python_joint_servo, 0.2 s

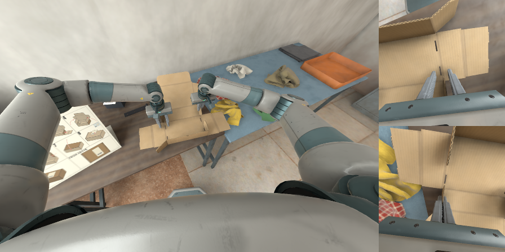R joints 60 30 -74 99 51 -86 56, 654 -124 58, 27 3 -96, -15 99 -1, 2. L joints 79 27 -105 99 -103 72 -96, 572 107 26, 0 0 -100, -14 99 0, 38. Torso joints 766. Base. Head -6 57. Camera 126 -7 678, 54 -5 -84, -10 -100 0
right.servo_j([1.054, 0.521, -1.290, 1.735, 0.898, -1.498, 0.986])
right.gripper.move(0.002)
left.servo_j([1.382, 0.475, -1.836, 1.732, -1.805, 1.251, -1.682])
left.gripper.move(0.038)
torso.move(0.766)
base.move(0.000, 0.000, 0.000)
head.move(-0.098, 0.991)

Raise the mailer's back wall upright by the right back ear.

right.servo_j([0.968, 0.598, -1.317, 1.936, 0.615, -1.418, 1.127])
right.gripper.move(0.000)
left.servo_j([1.382, 0.475, -1.836, 1.731, -1.805, 1.251, -1.683])
